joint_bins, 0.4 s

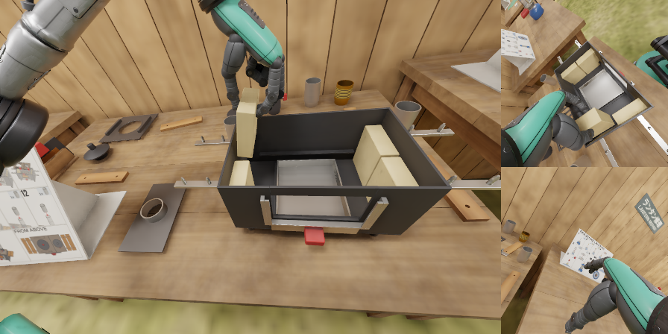R joints 89 132 -44 126 116 -36 5, 479 -442 314, 46 1 -89, 89 0 46, 96, tips 16 -13 123, 24 106 124, 6 106 126, -10 40 66, -21 39 59. L joints 127 47 -74 97 109 -95 -23, 540 148 237, -6 30 -95, -19 93 30, 24, tips 15 -28 124, 24 -67 125, 6 -67 125, -10 -43 56, -22 -42 51. Torso joints 49. Base. Head 20 23. Camera 273 32 390, 62 32 -72, 31 -94 -15

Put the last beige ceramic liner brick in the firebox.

128 128 128 128 128 128 128 255 128 128 128 128 128 128 128 128 128 128 128 128 128 128 128 124 130 127 131 126 131 128 25 128 128 128 128 128 128 128 128 128 128 128 128 128 128 128 128 128 128 128 128 128
